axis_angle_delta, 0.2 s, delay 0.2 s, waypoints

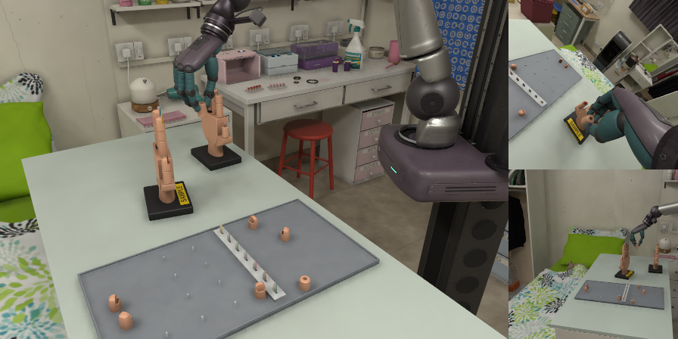R 589 81 249, 0 1 -100, 75 66 0, 9, tips 15 33 124, 21 60 126, 4 53 125, -13 52 122, -28 54 109. Base. Camera 503 921 528, -3 -89 -46, -100 3 0

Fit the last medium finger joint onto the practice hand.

position: 0.8 -17.9 2.7; rotation: -0.01 0.02 -1.00 7.4; gripper: 0.0; thumb: 0.2 1.1 -0.3; index: -0.1 -0.8 -0.3; middle: 0.0 -0.2 -0.1; ring: 0.0 0.0 0.0; little: 0.0 0.0 0.0
base: -0.1 -0.1 0.0
